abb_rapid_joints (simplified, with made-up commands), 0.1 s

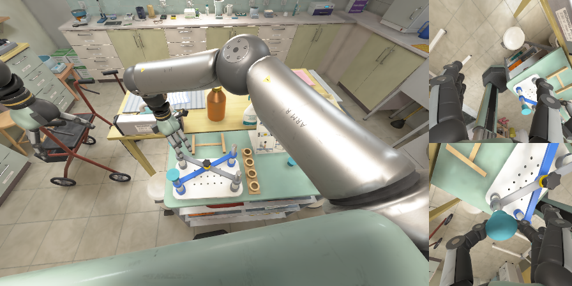R joints 104 -17 -120 59 -72 33 -49, 540 97 238, -9 -7 -99, -82 -56 11, 29, tips 0 -24 143, 23 78 145, 0 23 145, -23 79 145. L joints 136 55 -137 96 -81 24 -107, 517 429 365, -1 0 -100, 65 -76 -1, 126, tips 0 76 145, 23 -74 147, 0 -74 147, -23 -74 147. Torso joints 843. Base. Camera 129 -9 760, 59 -10 -80, -16 -99 0
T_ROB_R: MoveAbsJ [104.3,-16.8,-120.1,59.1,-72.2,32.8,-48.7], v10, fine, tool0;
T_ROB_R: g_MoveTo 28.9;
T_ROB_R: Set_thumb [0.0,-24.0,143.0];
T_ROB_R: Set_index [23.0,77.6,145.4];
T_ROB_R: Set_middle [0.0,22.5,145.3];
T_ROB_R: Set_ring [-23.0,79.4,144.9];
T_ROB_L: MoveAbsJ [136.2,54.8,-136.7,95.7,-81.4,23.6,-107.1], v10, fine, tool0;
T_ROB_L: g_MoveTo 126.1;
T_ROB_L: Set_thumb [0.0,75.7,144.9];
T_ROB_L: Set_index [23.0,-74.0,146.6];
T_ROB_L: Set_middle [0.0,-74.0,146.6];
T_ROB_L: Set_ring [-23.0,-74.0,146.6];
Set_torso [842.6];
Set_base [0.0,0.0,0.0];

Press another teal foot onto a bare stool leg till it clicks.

T_ROB_R: MoveAbsJ [104.2,-17.4,-120.5,58.5,-72.5,33.2,-48.9], v30, fine, tool0;
T_ROB_R: g_MoveTo 14.2;
T_ROB_R: Set_thumb [0.0,3.0,132.0];
T_ROB_R: Set_index [23.0,77.5,145.4];
T_ROB_R: Set_middle [0.0,-20.6,121.5];
T_ROB_R: Set_ring [-23.0,79.0,145.0];
Set_base [-0.1,-0.1,0.0];
